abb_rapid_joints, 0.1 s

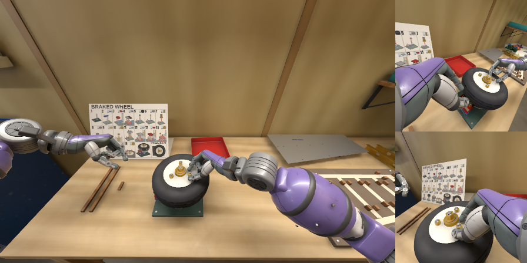R joints 60 42 -50 124 45 -49 69, 454 22 991, -7 72 -69, 98 18 9, 11, tips 18 29 125, 15 66 125, 7 44 74, -10 40 66. L joints 63 74 -40 97 128 -62 -4, 454 247 1046, -32 -67 -67, -90 43 0, 9, tips 15 -30 125, 15 -64 125, 6 -44 74, -10 -40 66. Torso joints 455. Base. Head 0 34. Camera 164 0 1359, 83 0 -56, 0 -100 0
T_ROB_R: MoveAbsJ [59.7,41.9,-50.3,123.7,45.0,-48.6,69.4], vmax, fine, tool0;
T_ROB_R: g_MoveTo 11.1;
T_ROB_R: Set_thumb [17.9,28.7,124.6];
T_ROB_R: Set_index [14.9,65.5,125.3];
T_ROB_R: Set_middle [6.5,44.0,73.9];
T_ROB_R: Set_ring [-10.3,40.1,65.8];
T_ROB_L: MoveAbsJ [63.5,73.8,-39.6,96.5,128.4,-61.7,-3.7], vmax, fine, tool0;
T_ROB_L: g_MoveTo 9.1;
T_ROB_L: Set_thumb [14.8,-29.7,124.5];
T_ROB_L: Set_index [15.1,-63.9,125.1];
T_ROB_L: Set_middle [6.1,-43.9,74.4];
T_ROB_L: Set_ring [-9.9,-40.0,66.0];
Set_torso [454.8];
Set_base [0.0,0.0,0.0];
Set_head [0.1,34.4];

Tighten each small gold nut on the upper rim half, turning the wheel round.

T_ROB_R: MoveAbsJ [59.5,41.8,-50.5,123.2,44.7,-48.4,69.2], vmax, fine, tool0;
T_ROB_R: g_MoveTo 11.3;
T_ROB_R: Set_thumb [11.0,28.4,124.0];
T_ROB_R: Set_index [14.6,65.7,125.1];
T_ROB_R: Set_middle [6.4,43.3,73.6];
T_ROB_R: Set_ring [-10.3,40.2,65.4];
T_ROB_L: MoveAbsJ [63.6,73.7,-39.6,96.4,128.4,-61.8,-3.6], vmax, fine, tool0;
T_ROB_L: g_MoveTo 8.9;
T_ROB_L: Set_thumb [14.3,-29.1,124.4];
T_ROB_L: Set_index [14.7,-64.3,125.0];
T_ROB_L: Set_middle [5.8,-44.0,74.0];
T_ROB_L: Set_ring [-9.9,-40.0,66.1];
Set_base [0.1,0.0,0.0];
